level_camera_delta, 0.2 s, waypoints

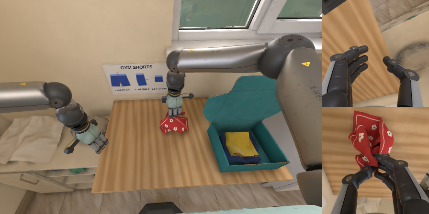R 61 552 444, 0 100 1, 23 1 -97, 0, tips 0 -5 143, 23 2 145, 0 13 148, -23 3 145. L -296 572 274, 0 100 0, -90 0 44, 32, tips 0 26 145, 23 -24 147, 0 -24 147, -23 -24 147. Base. Camera 720, 0 75 66, 100 0 0

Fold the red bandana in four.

R494476482500505500500t500507497i500500500m500490497r500500500 L500500500500500500501t500500500i500500500m500500500r500500500 B500500500
